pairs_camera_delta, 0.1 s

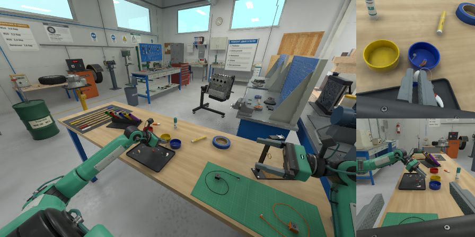R 291 120 455, -87 -16 46, 47 -56 69, 110. L -88 137 774, 62 29 73, 63 36 -68, 9. Camera 545, 0 -89 -47

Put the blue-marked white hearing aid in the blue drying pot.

R: position x=+0 y=+0 z=+0 rotation rx=+0.1 ry=+0.0 rz=+0.0 | L: position x=+40 y=-9 z=+24 rotation rx=+0.2 ry=+3.5 rz=+1.5 grip=-2
